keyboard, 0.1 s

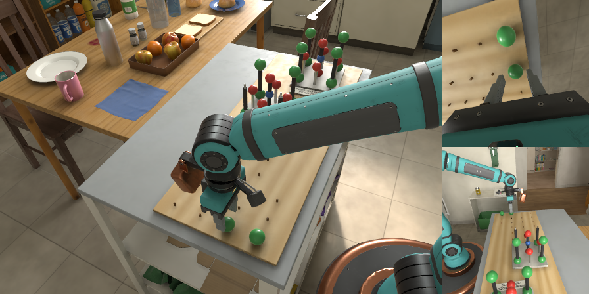R -33 629 429, 0 100 0, -48 0 -88, 46. Camera 689, -5 69 72, 100 7 0

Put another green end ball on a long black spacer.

> f8
